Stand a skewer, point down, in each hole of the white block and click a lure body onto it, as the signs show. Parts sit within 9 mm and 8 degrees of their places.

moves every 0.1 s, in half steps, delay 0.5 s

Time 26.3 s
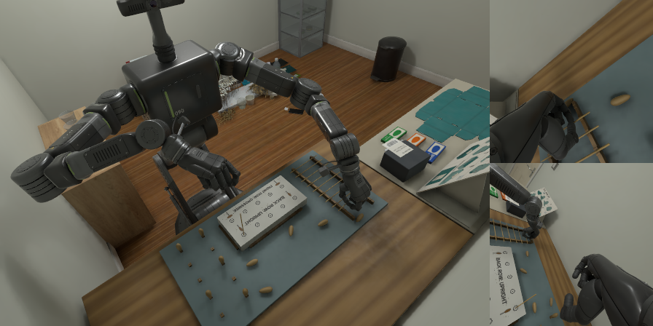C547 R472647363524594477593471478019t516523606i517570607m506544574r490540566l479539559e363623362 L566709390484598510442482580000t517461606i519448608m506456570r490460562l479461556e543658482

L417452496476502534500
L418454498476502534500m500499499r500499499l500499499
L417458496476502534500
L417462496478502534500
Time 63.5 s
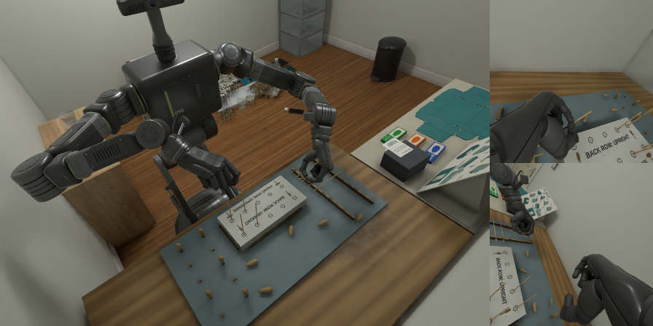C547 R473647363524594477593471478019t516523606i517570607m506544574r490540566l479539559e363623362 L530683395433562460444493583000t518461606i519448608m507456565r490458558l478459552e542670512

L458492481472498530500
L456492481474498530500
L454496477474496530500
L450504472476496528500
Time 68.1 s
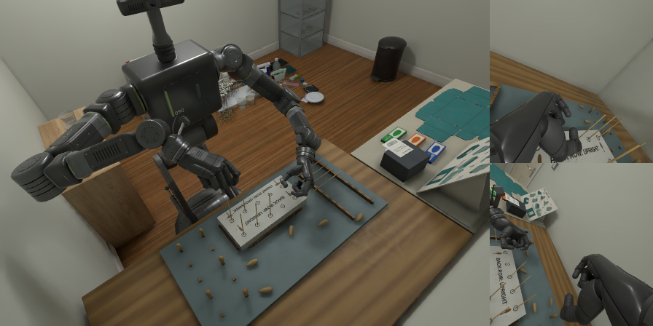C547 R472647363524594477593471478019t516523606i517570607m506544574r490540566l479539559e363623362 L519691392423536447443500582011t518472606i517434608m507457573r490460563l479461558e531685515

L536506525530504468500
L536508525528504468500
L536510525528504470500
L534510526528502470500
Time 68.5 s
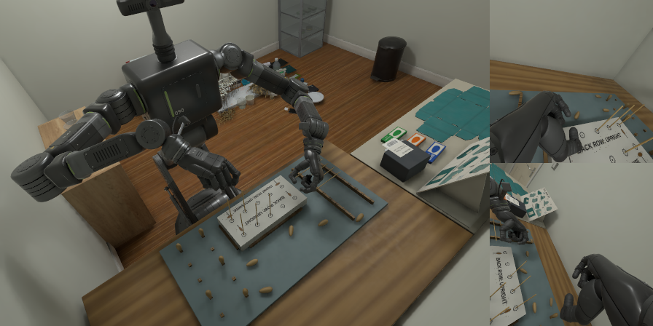C547 R472647363524594477593471478019t516523606i517570607m506544574r490540566l479539559e363623362 L527694398432560458444496583011t518472606i517434608m507457574r490460565l478461560e538676516

L534510526528502470500
L534508526528502470500
L536510525530502470500
L536510523530502468500
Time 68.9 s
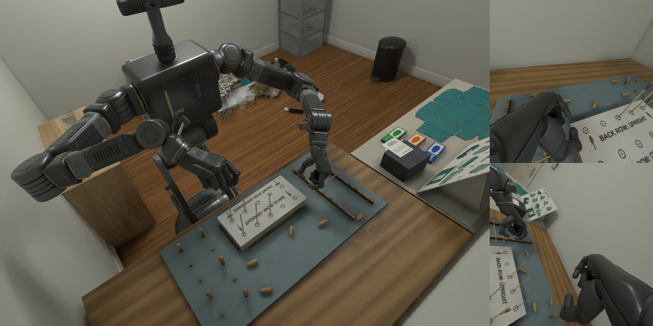C547 R473647363524594477593471478019t516523606i517570607m506544574r490540566l479539559e363623362 L535697403447580473445491583011t518472606i517434608m507457574r490460566l478461560e542669514

L534514522528504470500
L530518522526504470500
L519528517522502476500
L509534509517500483500
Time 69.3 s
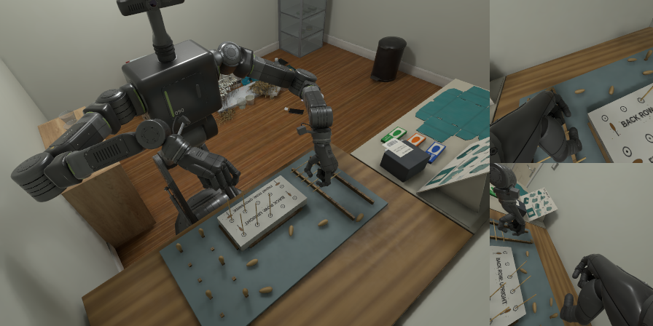C547 R473647363524594477593471478019t516523606i517570607m506544574r490540566l479539559e363623362 L543700409465593491443487581011t518472606i517434608m507457574r490460566l478461560e545665511

L500530502509500489500
L500516502504500494500
L498506502
hold
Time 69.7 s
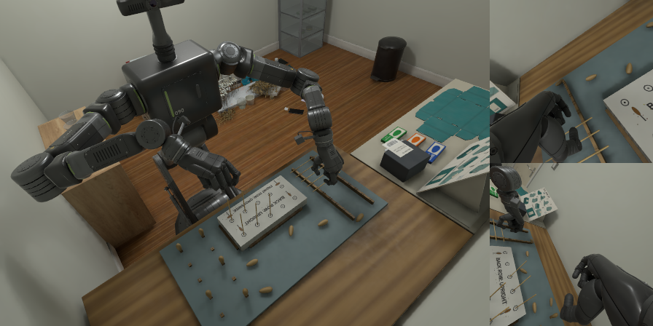C547 R473647363524594477593471478019t516523606i517570607m506544574r490540566l479539559e363623362 L551704413484598509442483580011t518472606i517434608m507457574r490460566l478461560e545663507

hold
hold
L498514500t500495500i501505500
L500528502502500500500
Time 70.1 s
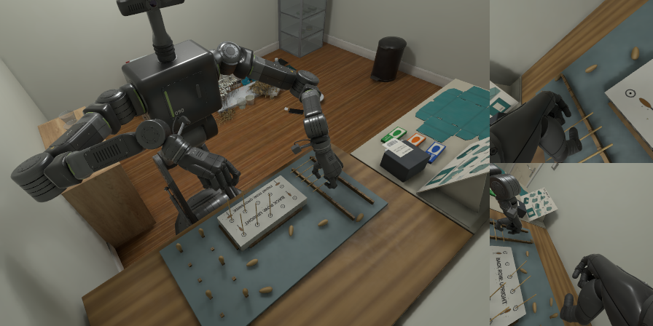C547 R473647363524594477593471478019t516523606i517570607m506544574r490540566l479539559e363623362 L551709414489599513441483579011t518472606i517434608m507457574r490460566l478461560e545664506

L498532502i501505500
L498522500i500504500
L498512502
Lt500499500
Lt500501499i501502499l500500499
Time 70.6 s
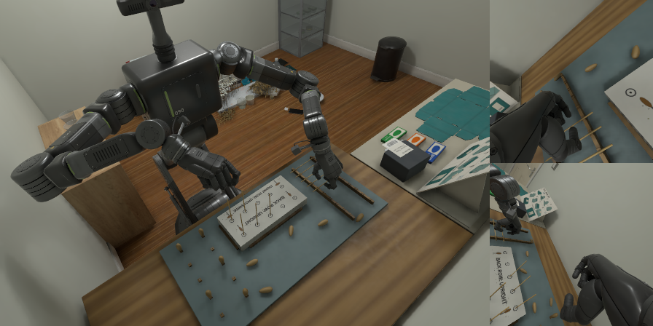C547 R472647363524594477593471478019t516523606i517570607m506544574r490540566l479539559e363623362 L551712414489598514441482579006t518468606i518437608m507457574r490460566l478461560e544666506

Lt500498499i501504498m500500497r500500497l501500497
Lt500501500i500500499m499500500r499500500l501500500
Lt500498500i500502500m500500499r500500499l501500500
L498498500t500497501i500503501m500500502r500500502l500500502
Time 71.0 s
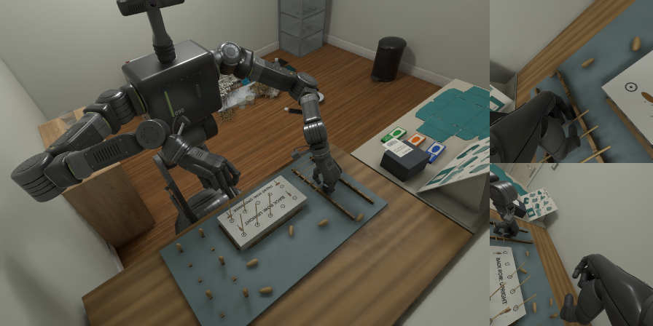C547 R473647363524594477593471478019t516523606i517570607m506544574r490540566l479539559e363623362 L551716414489598514441482579003t518466606i518441608m507457574r490460566l478461560e544667506

Lt500496501l500500501
Lt499496500i500504500
Li500504500
Lt500496500i500499500
L498496502i500499500
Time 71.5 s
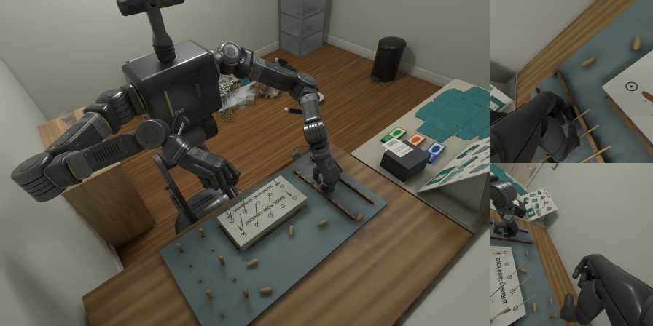C547 R473647363524594477593471478019t516523606i517570607m506544574r490540566l479539559e363623362 L551716414489598514441482579000t518465606i519443607m506457573r490460565l479461559e544667506

L498494502t500500499i500502499
L500488502t501499498i501506498m500500498r500500498l500500498
L500482500t501498498m500500497r500500497
L496470500496500504500m500500497r500500497l501500497
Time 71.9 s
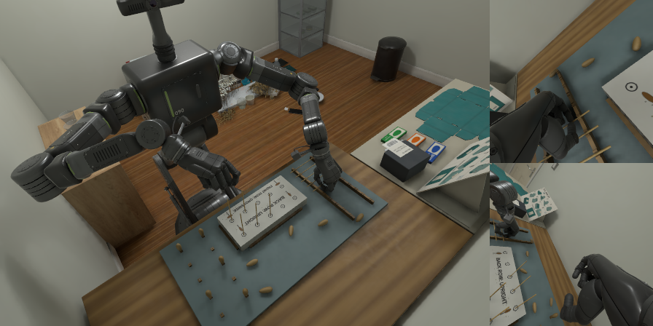C547 R473647363524594477593471478019t516523606i517570607m506544574r490540566l479539559e363623362 L551716414490598514441482579000t517461606i519447608m506457574r490460566l479461560e544667506

L488458499489500511500m500500497r500500497
L478450498483500519500m500500497r500500497l501499497
L467450494478500528500m500500497r500500497e506488526
L459450493476500532500m500500497r500500497l500500498
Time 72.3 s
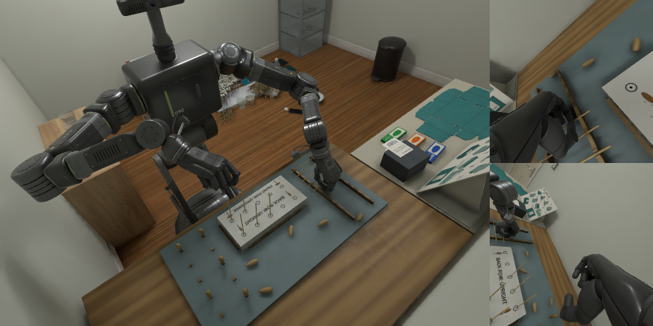C547 R473647363524594477593471478019t516523606i517570607m506544574r490540566l479539559e363623362 L551714414489598514441482579000t518461606i519448608m506457573r490460565l479461559e544666506

L457450491474498532500m500500497r500499497l500500498
L455450491476500532500
L455450491474500532500m500499498l500499499
L455452491474500532500
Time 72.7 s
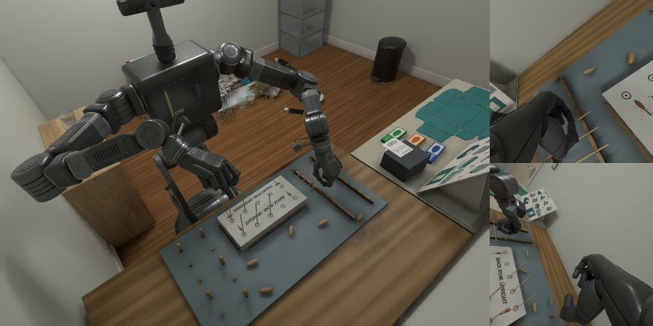C547 R472647363524594477593471478019t516523606i517570607m506544574r490540566l479539559e363623362 L548706413480598506443483580000t518461606i519448608m507457569r490460561l479460555e545664509

L455454491474498532500r499499499l500499499
L455458491476500532500
L455464491476500532500
L455468489474500534500
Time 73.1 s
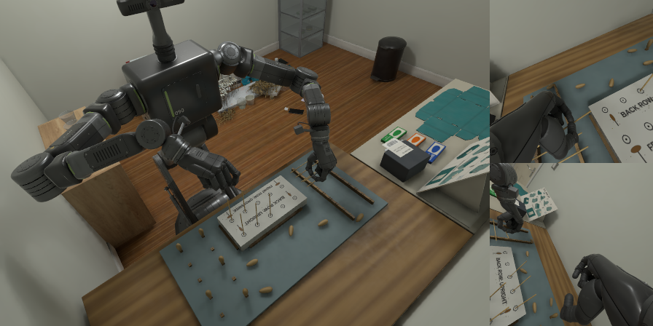C547 R473647363524594477593471478019t516523606i517570607m506544574r490540566l479539559e363623362 L539696410459591490446485583000t518461606i519448608m507456566r490459558l479460553e545664514

L455474489474500534500
L455480491474500532500
L455486491474498532500
L455490489474498532500
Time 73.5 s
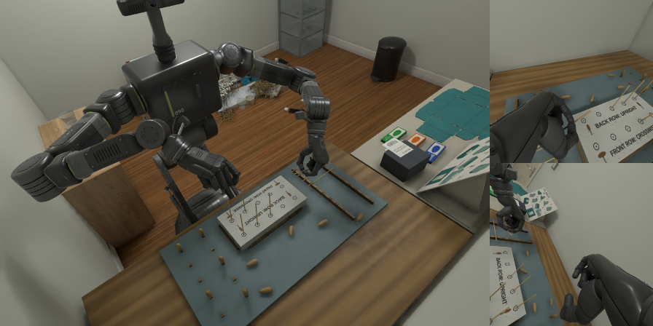C547 R473647363524594477593471478019t516523606i517570607m506544574r490540566l479539559e363623362 L529687408441576475449488585000t518461606i519448608m507455565r490458558l478459552e543667518

L455492489474500532500
L455492489474500532500
L455492489474500532500
L453492487476500532500
